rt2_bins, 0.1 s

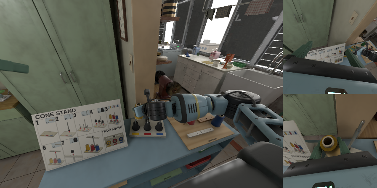R 535 -132 209, 79 18 -58, 22 -98 0, 48. L 437 234 531, 78 -34 -53, -43 -90 -5, 110. Base. Head -17 34. Camera 123 -26 602, 79 -24 -56, -29 -96 0

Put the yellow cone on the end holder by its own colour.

0 130 133 122 128 128 131 149 128 128 128 128 128 128 0 128 128 128 128 128
